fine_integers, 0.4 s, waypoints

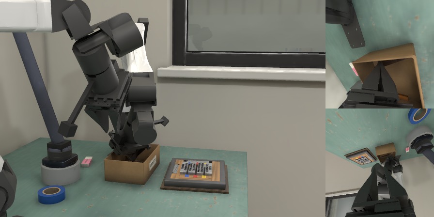R 209 -101 183, -4 64 -77, -100 -5 1, 22. L 139 160 19, -43 17 -89, 78 -42 -46, 0. Camera 558 -747 379, -33 92 -21, 94 34 0
20900,-10109,18334,-18703,17859,6871,2178,13887,15985,1853,-23362,-14140,3962,0

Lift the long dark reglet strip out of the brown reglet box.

20899,-10121,18318,-18703,17859,6871,2178,14287,15610,1699,-23754,-13912,3687,0
